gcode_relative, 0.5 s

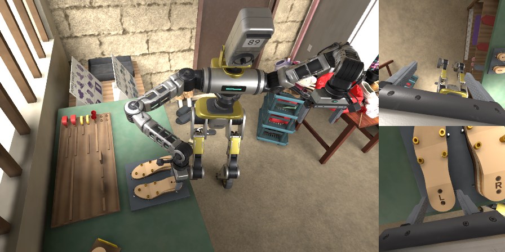R 441 -272 851, 4 -13 -99, -97 -26 0, 67. L 412 231 1230, 0 0 -100, 0 -100 0, 110. Base. Camera 983 -289 1787, -69 7 -72, 4 100 6

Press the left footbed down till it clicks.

T1 G91 G1 X-0.2 Y0.1 Z13.1
